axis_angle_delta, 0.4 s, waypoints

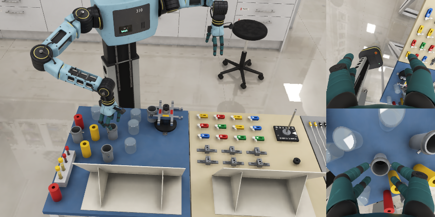R 404 -255 106, 0 0 -100, 56 -83 0, 46, tips 18 -32 130, 19 31 131, -19 31 131, -19 -31 131. L 302 390 305, 0 0 -100, 96 -26 0, 112, tips 19 66 131, 19 -66 131, -19 -66 131, -19 66 131. Base. Camera 1479 -557 1226, -64 35 -68, 46 89 2

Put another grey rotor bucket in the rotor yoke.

right position: -0.2 0.1 -2.8; rotation: 0.86 -0.31 0.41 0.1; gripper: 4.7; thumb: 0.0 0.0 0.0; index: 0.0 0.0 0.0; middle: 0.0 0.0 0.0; ring: 0.0 0.0 0.0
left position: 0.0 0.1 0.0; rotation: -0.11 -0.13 -0.99 0.4
base: 0.0 0.0 0.0
